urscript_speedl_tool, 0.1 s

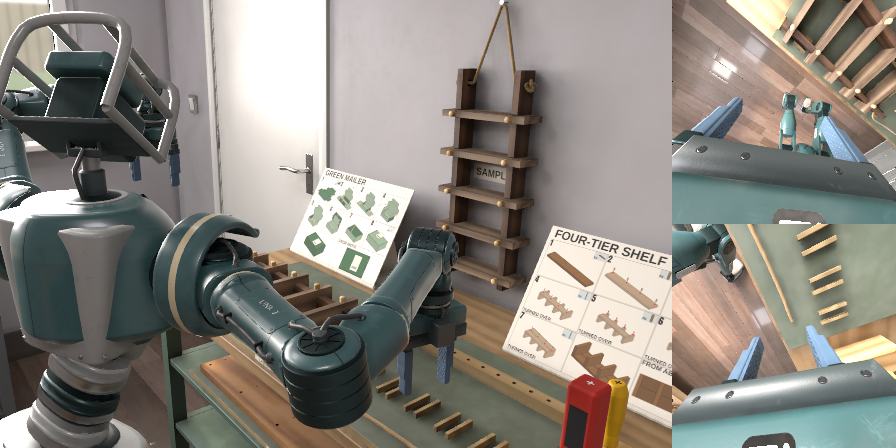R 137 482 800, 0 100 0, 88 0 47, 60. L -420 287 1354, 0 100 0, 88 0 -47, 110. Base. Camera 643, 0 28 96, 100 0 0

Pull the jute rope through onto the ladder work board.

halt
